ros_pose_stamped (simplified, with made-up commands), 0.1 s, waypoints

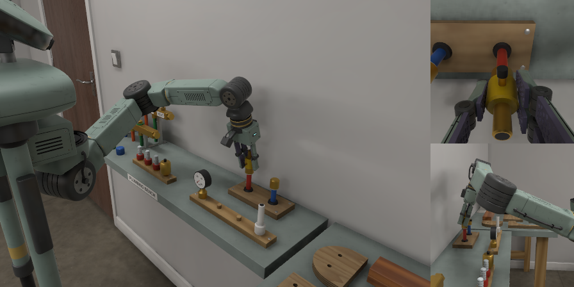R 690 -243 117, 31 -1 -95, 6 100 1, 30. Camera -35 -783 542, 67 64 -37, 69 -72 1
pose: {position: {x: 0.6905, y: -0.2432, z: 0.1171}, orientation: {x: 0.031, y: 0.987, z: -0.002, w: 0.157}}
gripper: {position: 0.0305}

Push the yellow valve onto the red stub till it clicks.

pose: {position: {x: 0.6935, y: -0.2436, z: 0.0841}, orientation: {x: 0.031, y: 0.988, z: -0.003, w: 0.149}}
gripper: {position: 0.0002}
